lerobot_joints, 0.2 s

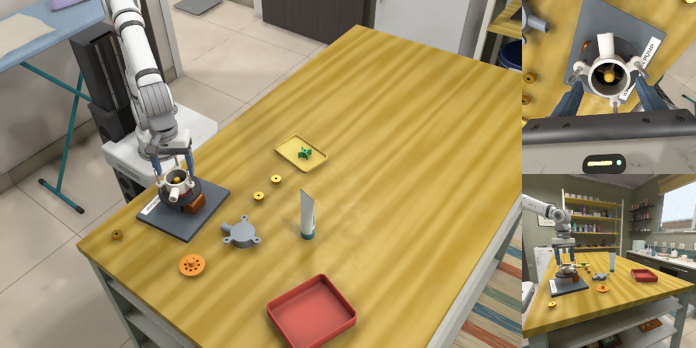R joints 30 1 108 0 69 -155, 417 -204 141, 1 -1 -100, -81 -58 0, 76. Torso joints 459. Camera 1236 -738 1025, -49 52 -70, 77 63 -7
{"j1.pos": 29.7, "j2.pos": 1.4, "j3.pos": 108.5, "j4.pos": -0.1, "j5.pos": 69.5, "j6.pos": -155.3, "grip.pos": 69, "t1.pos": 459.0}

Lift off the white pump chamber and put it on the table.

{"j1.pos": 29.7, "j2.pos": 2.3, "j3.pos": 111.2, "j4.pos": -0.1, "j5.pos": 65.8, "j6.pos": -155.3, "grip.pos": 69, "t1.pos": 459.0}
